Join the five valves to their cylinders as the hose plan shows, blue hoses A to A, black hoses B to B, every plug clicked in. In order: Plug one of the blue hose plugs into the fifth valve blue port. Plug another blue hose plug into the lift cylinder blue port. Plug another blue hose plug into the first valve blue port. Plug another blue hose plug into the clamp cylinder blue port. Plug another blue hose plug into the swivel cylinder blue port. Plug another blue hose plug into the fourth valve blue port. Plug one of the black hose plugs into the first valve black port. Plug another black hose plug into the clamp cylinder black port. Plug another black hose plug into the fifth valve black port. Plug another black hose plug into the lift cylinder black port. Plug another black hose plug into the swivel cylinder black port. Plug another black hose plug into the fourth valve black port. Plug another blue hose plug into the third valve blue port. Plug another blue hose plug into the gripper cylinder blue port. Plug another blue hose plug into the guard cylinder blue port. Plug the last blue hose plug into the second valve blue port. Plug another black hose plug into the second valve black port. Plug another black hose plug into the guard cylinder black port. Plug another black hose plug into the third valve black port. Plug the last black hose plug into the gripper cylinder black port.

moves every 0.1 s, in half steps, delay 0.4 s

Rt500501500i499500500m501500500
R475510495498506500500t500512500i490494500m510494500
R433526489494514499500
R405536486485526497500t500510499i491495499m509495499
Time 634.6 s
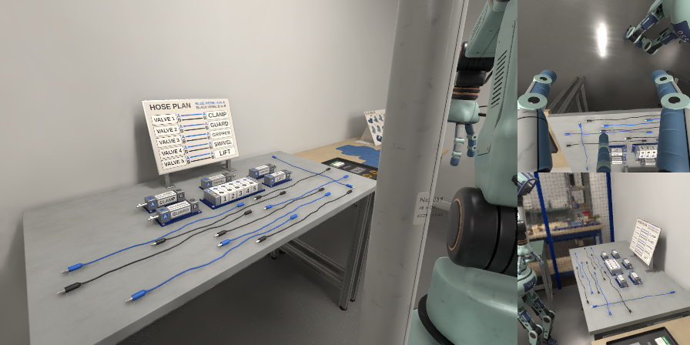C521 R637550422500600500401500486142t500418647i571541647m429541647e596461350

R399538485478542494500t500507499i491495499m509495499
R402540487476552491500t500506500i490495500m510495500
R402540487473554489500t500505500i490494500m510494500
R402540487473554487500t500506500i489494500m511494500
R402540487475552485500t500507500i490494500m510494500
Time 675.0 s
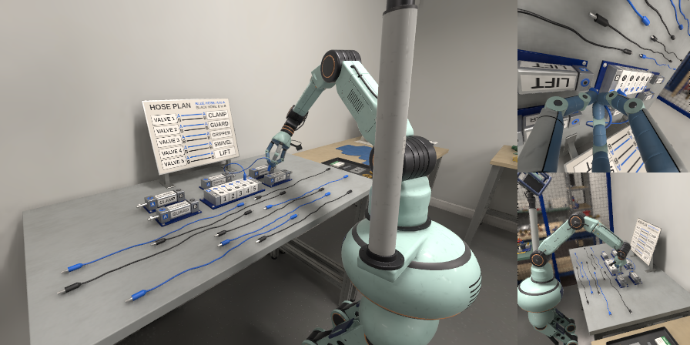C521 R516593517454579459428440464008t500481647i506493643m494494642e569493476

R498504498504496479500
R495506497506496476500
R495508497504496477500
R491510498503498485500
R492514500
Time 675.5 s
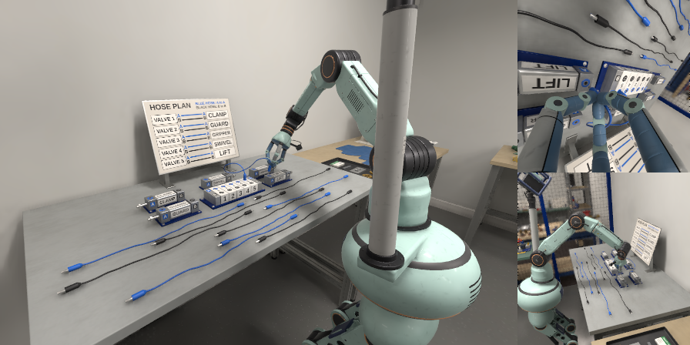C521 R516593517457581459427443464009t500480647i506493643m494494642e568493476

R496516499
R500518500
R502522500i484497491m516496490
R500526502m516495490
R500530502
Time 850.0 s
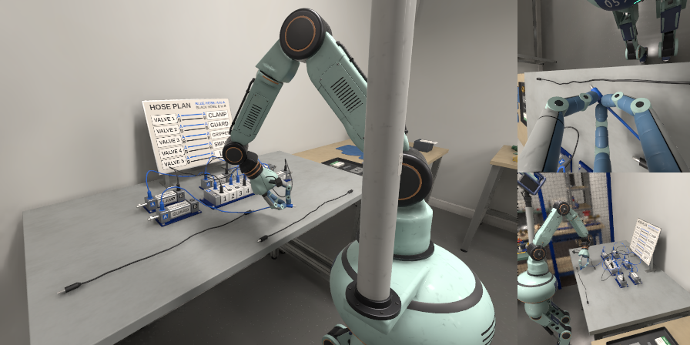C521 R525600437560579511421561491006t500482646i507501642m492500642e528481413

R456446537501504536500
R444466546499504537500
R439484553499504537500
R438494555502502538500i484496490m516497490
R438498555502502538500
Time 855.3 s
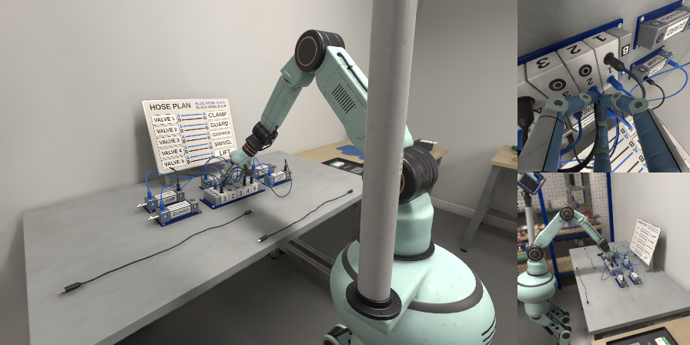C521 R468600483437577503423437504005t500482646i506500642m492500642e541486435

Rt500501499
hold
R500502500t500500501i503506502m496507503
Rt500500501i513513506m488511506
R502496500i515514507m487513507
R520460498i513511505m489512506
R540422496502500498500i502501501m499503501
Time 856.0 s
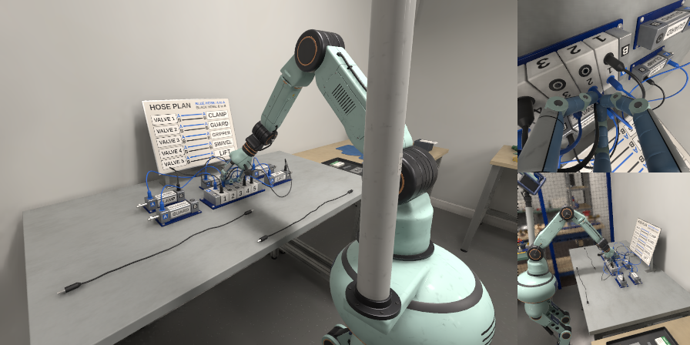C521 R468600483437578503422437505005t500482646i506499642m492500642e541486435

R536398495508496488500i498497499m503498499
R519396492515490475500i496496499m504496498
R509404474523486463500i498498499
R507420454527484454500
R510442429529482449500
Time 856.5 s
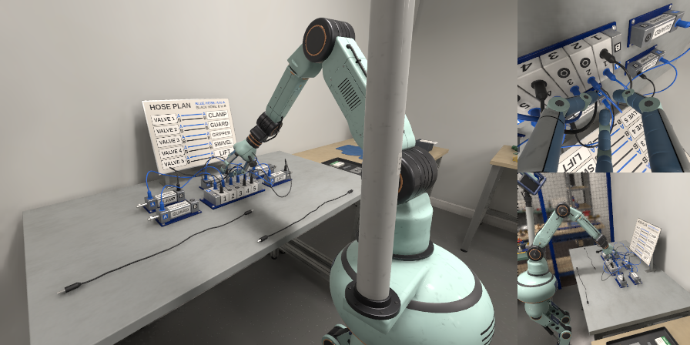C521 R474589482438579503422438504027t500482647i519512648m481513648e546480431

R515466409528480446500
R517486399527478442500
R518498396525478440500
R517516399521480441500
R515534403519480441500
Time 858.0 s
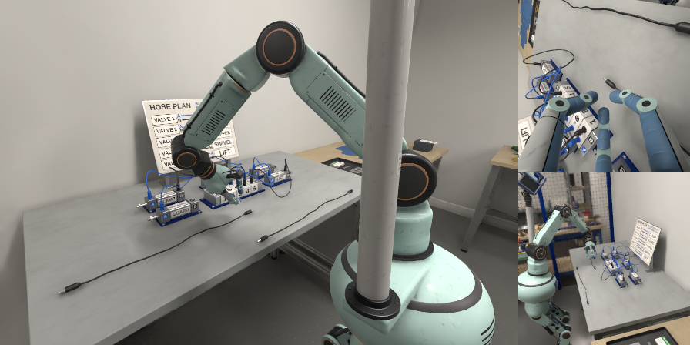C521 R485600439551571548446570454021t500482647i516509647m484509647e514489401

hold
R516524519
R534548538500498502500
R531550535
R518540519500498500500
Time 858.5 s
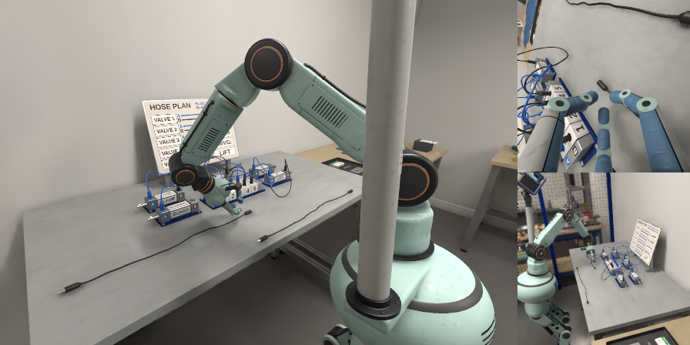C521 R485606439554569548449572454021t500482647i516509647m484509647e508497402

R507524507
R502512502
Ri501505501m499505501
R502508502i501506502m498506502
Ri502507502m498507502
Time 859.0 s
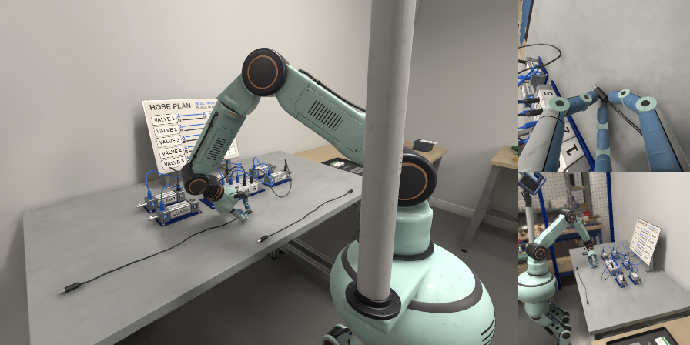C521 R491616446553569549449572453018t500482647i515506646m485506646e506501407

Ri502508503m498508503
Ri489498499m511498499
Ri482494490m519494489
Ri484495491m517495490
Ri492499496m508499495
hold
Ri492500497
Rm508499497
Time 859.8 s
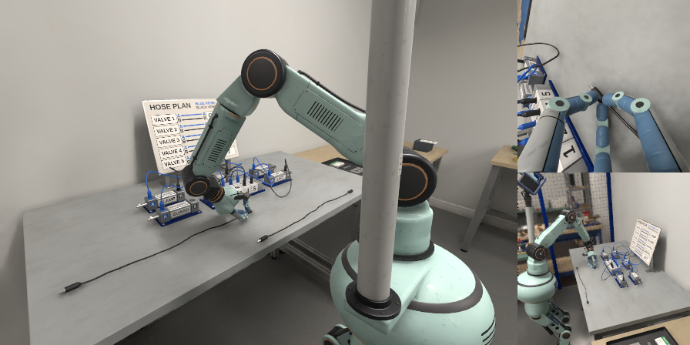C521 R491617446553569549449572453007t500482647i508502644m492502643e506502407

hold
hold
hold
R500456500498502509500
R502412500495502515500
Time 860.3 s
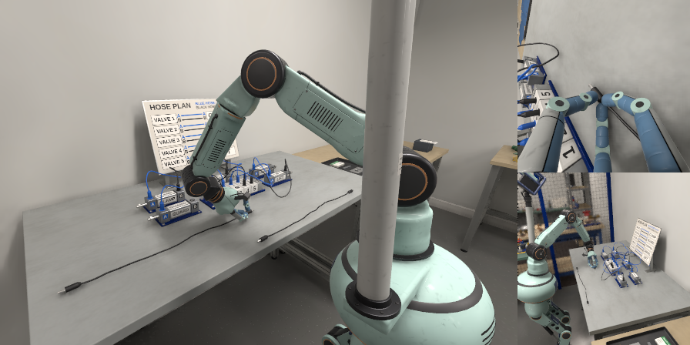C521 R491617446553569549449572453006t500481647i508501643m493501642e506502407

R504402501493504524500i490498495m510498495
R504414501492506530500i488497494m512497494
R500418502491508535500i487497493m513496493
R502420502489508535500i486497492m513496492
R504424501488508533500m514497492
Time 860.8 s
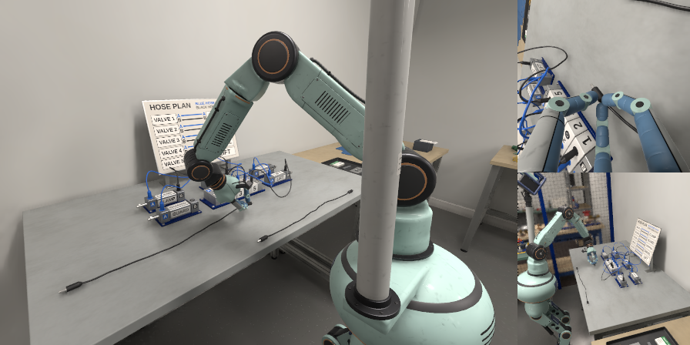C521 R491606446547575547443566452006t500482647i508501643m493501643e512493406

R502422502488508533500i485497492m514497492
R502422502488508533500
R503424504488508533500
R500424510486508533500
R495428517484508534500
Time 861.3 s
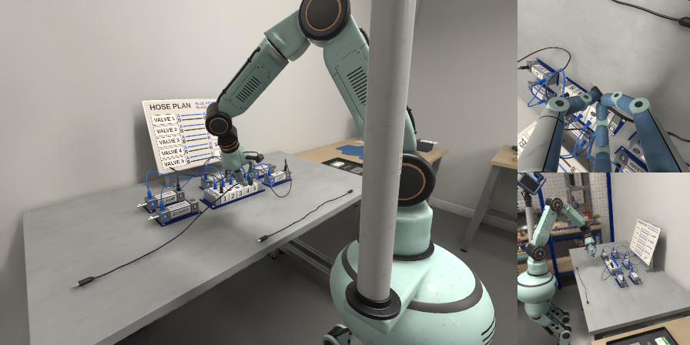C521 R491584446524590536422540451006t500481647i508500643m494500643e536472403

R486436531484508532500
R480446545484508532500
R472464556484508532500
R470480563484508532500
R469496567484508532500
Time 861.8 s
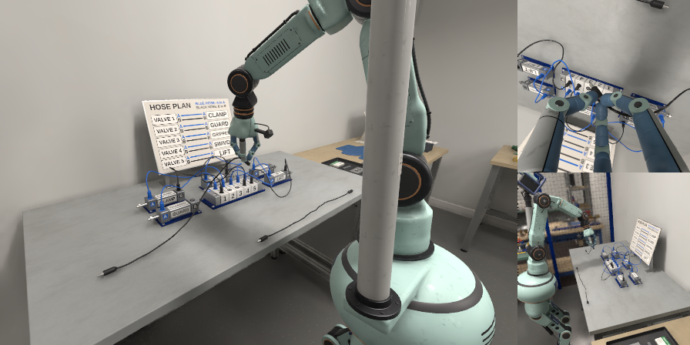C521 R490564448496597524411507455005t500481647i507499643m494500643e558462398

R471510567482508532500
R471528561482508532500
R476544554482508530500
R483560538482508530500
R491572526480508533500
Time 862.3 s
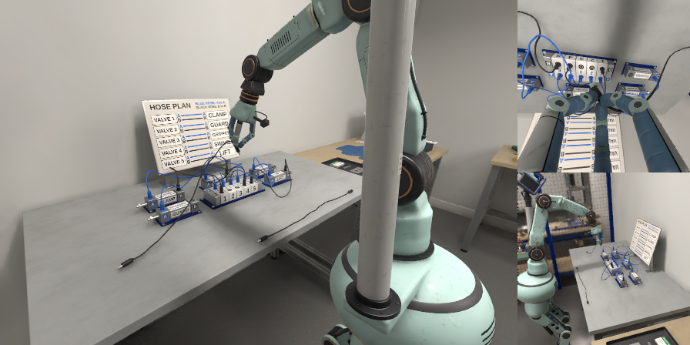C521 R481558464469595509411475463005t500481647i507499643m494500643e559463403

R496582513480508531500
R501590506481506528500
R502598500487504519500
R502598498494502509500
R500562498497502505500
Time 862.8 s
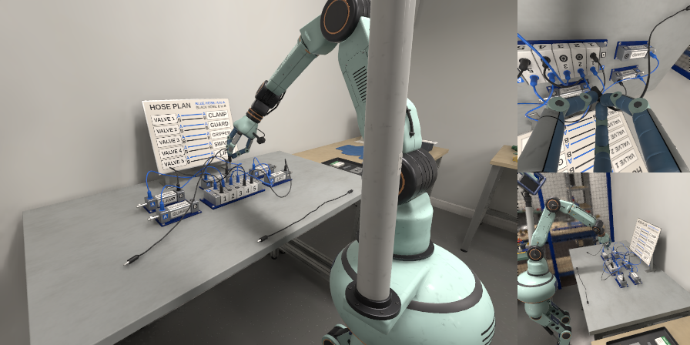C521 R476572475444583496420444478005t500481647i507499643m494499643e553470418

R500522498
hold
hold
hold
hold
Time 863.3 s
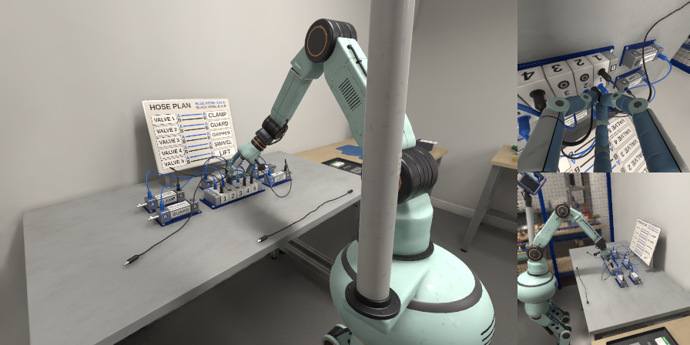C521 R475593475434575491427433485005t500481647i507499643m494499642e547480432

R504504499499498496500
R506508499499496494500
R507512496496496493500
R506512499496496493500
R496514503
R489516504
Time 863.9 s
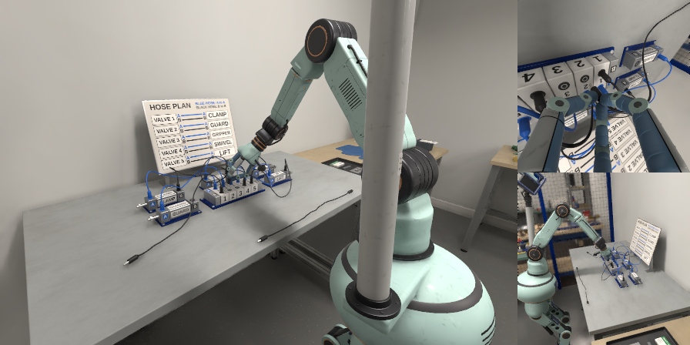C521 R476593475435575491426434485005t500481647i507499643m494499642e547480432

R492516502
R500516500
R504520501
R502526502i485497492
R502526502i485496491
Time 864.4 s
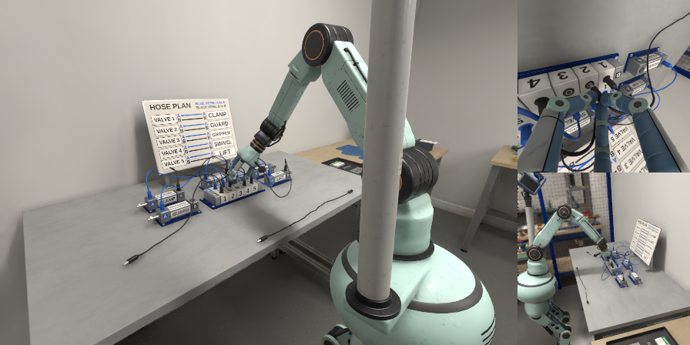C521 R476597475438578488424437484005t500481647i507499643m494499642e545483434

R504528501i485494491m514494491
R502526502i485494491m514494491
R502522502
R500520500
R498516500
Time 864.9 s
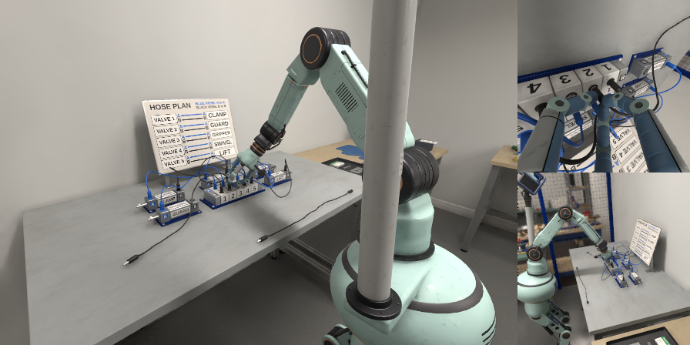C521 R476600475438577488424437484006t500482647i507502644m494503643e544485436

R496506499
R491496498
R493492497
R496492499i485496492m514496492
R498494498i485498492m515498492
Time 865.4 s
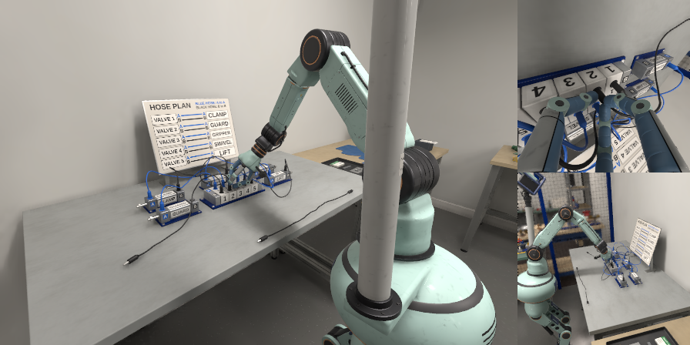C521 R477601475438577488424436484008t500482647i507505644m493506644e545485437

hold
Ri485499492m516499492
Ri484499492
Ri503506501m496506502
Rt500501499i514513503m487512504
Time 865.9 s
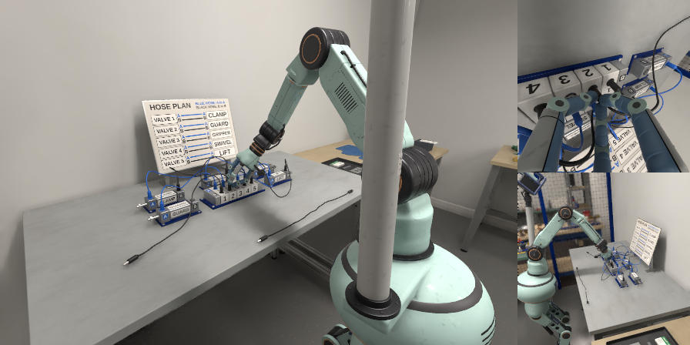C521 R476600475439578488424437484005t500481647i506498643m493499643e544484435

R504494501i515514503m485514504
R523462504i513513503m488512503
R542426506498502500500i502503501m498503501
R530406496489508498500i497498500m503498500
R504410481478516492500
R473434454467526488500
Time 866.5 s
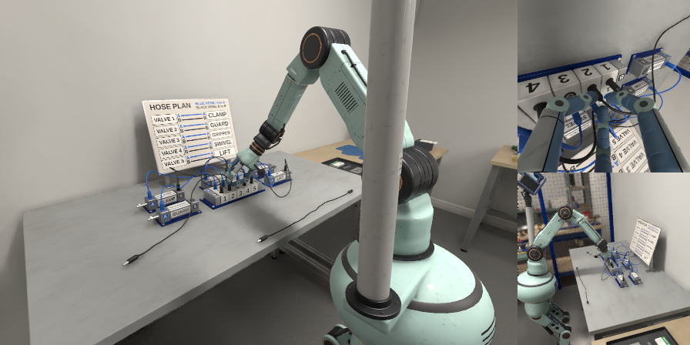C521 R476599475438578488424437484019t500482646i516508646m484508646e545484435

R452464432456536486500
R441486420452540485500
R441496420454540483500
R443500420453538481500
R443500420453538481500
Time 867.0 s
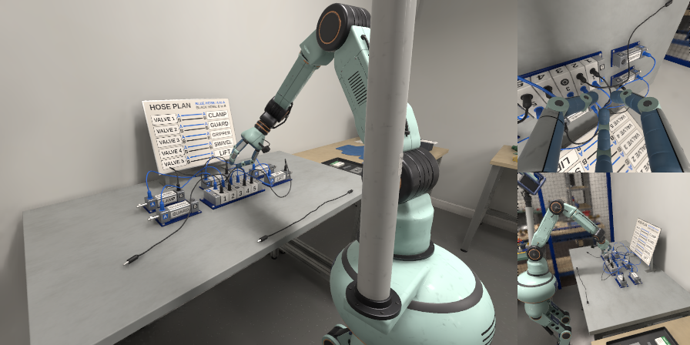C521 R479578471440579484420440503022t500482646i517510647m483510647e552473424

R443500420455540478500
R444500422457540478500
R443500420456540476500
R443500420456540476500
R443500420456540474500
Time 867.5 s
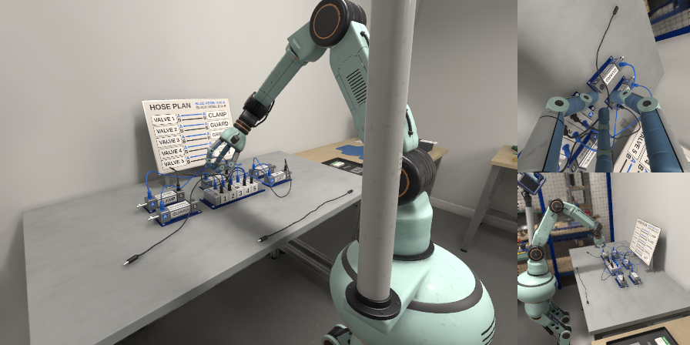C521 R465576451445579473422463550021t500482646i516509647m484510647e546473418

R443500420458540472500
R443500420460540471500
R443500420460538471500
R446504421459538469500
R446510421461538467500
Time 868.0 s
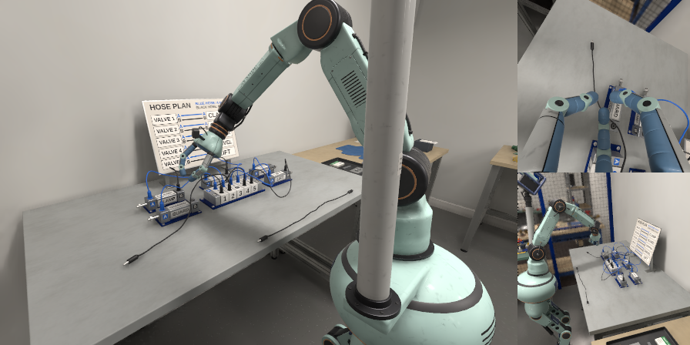C521 R449576426451578460447510584021t500482646i516509647m484510647e538475414

R449530429463538467500
R455552438462538465500
R469576457462536465500
R481594477467532468500
R493604493477524476500
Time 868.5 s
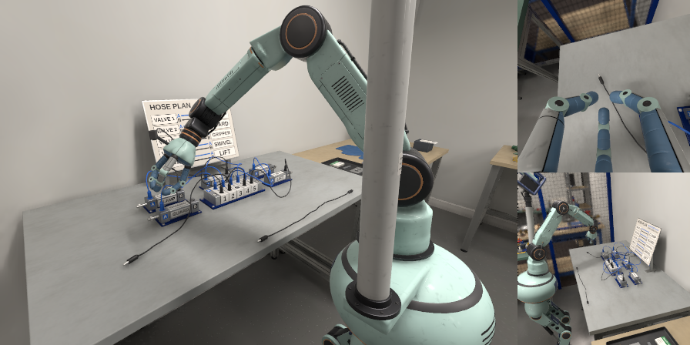C521 R433577404457575449489552585021t500482646i516509647m484510647e527481410

R498600500487516484500
R500562502493508493500
R502522500
hold
hold
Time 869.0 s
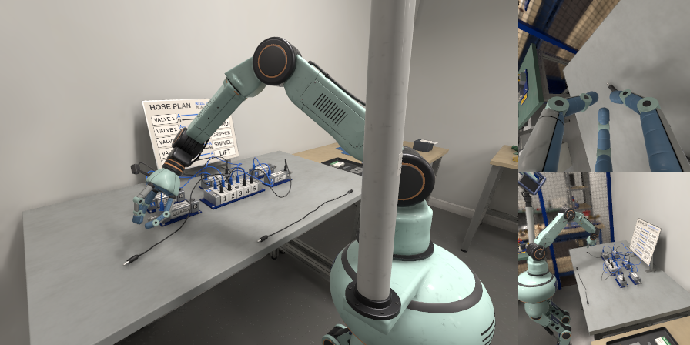C521 R426598394463570439531571563021t500482646i516509647m484510647e512497412

hold
R494524481502498500500
R489548464
R487554466500498500500
R492542481
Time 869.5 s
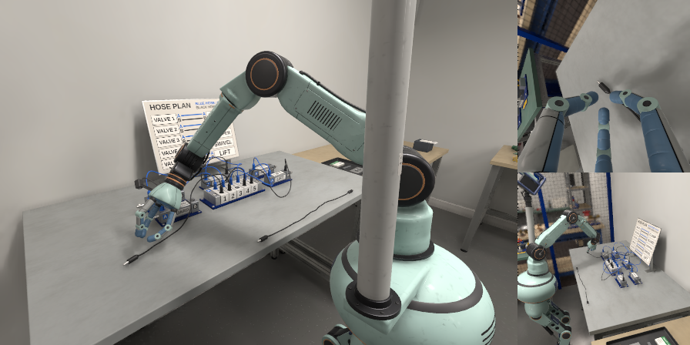C521 R426606394463569438536572559021t500482646i516509647m484510647e509502413

R496524493
R500512498
Ri500503501
Rm499505501
Ri500505502m499506502
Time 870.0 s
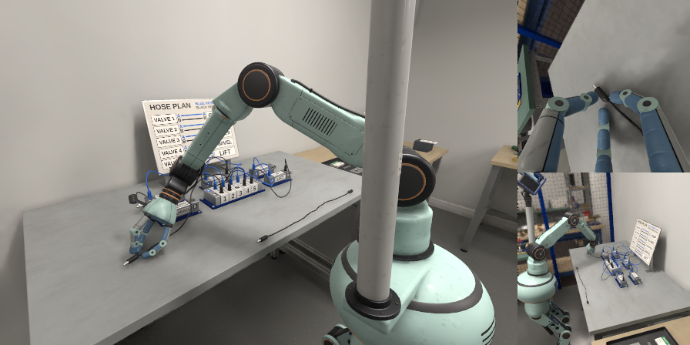C521 R424616387464569438535572560020t500482646i516508646m484508646e504508411

Rm499507502
Ri489497499m511497499
Ri481493489m518493490
Ri484494490m515494491
Ri492498494m507498495
Rm507500497
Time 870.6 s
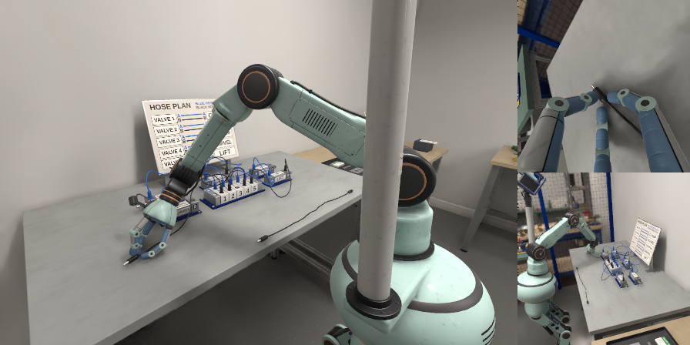C521 R424616387464569438534572560017t500482646i515506646m485505645e503509411

hold
Ri492498496m508498497
hold
hold
hold
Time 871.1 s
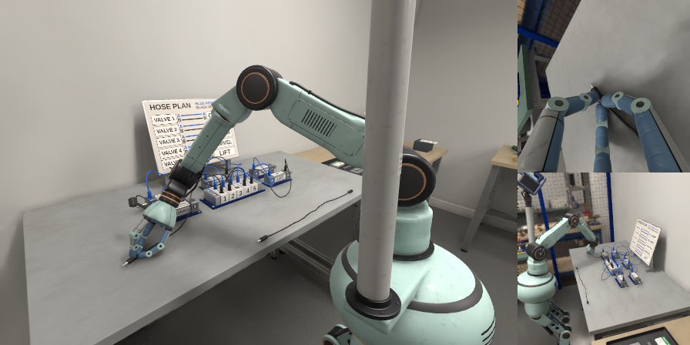C521 R424617387464569438535572560006t500482646i507501642m492501642e503509411

R500456500505500495500
R500410498511500492500
R500392498520500486500
R499398496525500481500
R497400496528500478500
